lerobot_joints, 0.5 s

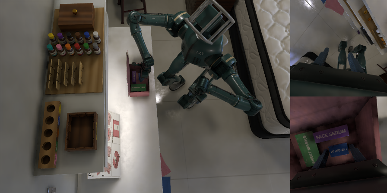R joints 108 34 -117 115 -96 75 -64, 432 -148 21, 19 -14 -97, -58 -81 1, 67. L joints 134 66 -107 129 119 -98 62, 309 251 191, 0 0 -100, -1 -100 0, 61. Torso joints 259. Base. Camera 869 439 1514, -23 -27 -93, -79 61 1
{"right_j1.pos": 108.1, "right_j2.pos": 33.7, "right_j3.pos": -117.0, "right_j4.pos": 114.9, "right_j5.pos": -95.8, "right_j6.pos": 74.8, "right_j7.pos": -63.9, "right_grip.pos": 61, "left_j1.pos": 134.4, "left_j2.pos": 66.2, "left_j3.pos": -107.1, "left_j4.pos": 129.1, "left_j5.pos": 118.5, "left_j6.pos": -97.6, "left_j7.pos": 61.9, "left_grip.pos": 56, "t1.pos": 259.5, "forward.pos": 0.0, "left.pos": 0.0, "turn_left.pos": 0.0}

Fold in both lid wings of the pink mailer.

{"right_j1.pos": 113.9, "right_j2.pos": 34.3, "right_j3.pos": -111.9, "right_j4.pos": 116.9, "right_j5.pos": -88.4, "right_j6.pos": 80.3, "right_j7.pos": -64.8, "right_grip.pos": 61, "left_j1.pos": 129.1, "left_j2.pos": 55.3, "left_j3.pos": -106.6, "left_j4.pos": 120.1, "left_j5.pos": 114.2, "left_j6.pos": -91.9, "left_j7.pos": 61.9, "left_grip.pos": 42, "t1.pos": 259.4, "forward.pos": 0.2, "left.pos": 0.2, "turn_left.pos": 0.0}
